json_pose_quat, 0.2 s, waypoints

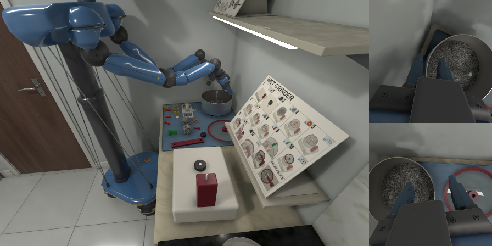R 771 53 227, 48 11 -87, 24 -97 0, 70. L 715 284 228, 48 12 -87, 24 -97 0, 30. Base. Camera 404 -1004 758, 4 80 -59, 100 -8 -4
{"right": {"position": [0.771, 0.053, 0.227], "rotation": [0.029, -0.960, -0.115, -0.255], "gripper": 0.070}, "left": {"position": [0.715, 0.284, 0.228], "rotation": [0.031, -0.959, -0.118, -0.255], "gripper": 0.030}, "base": [0.000, 0.000, 0.000]}

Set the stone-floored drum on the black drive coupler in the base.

{"right": {"position": [0.771, 0.053, 0.207]}, "left": {"position": [0.715, 0.284, 0.207]}}
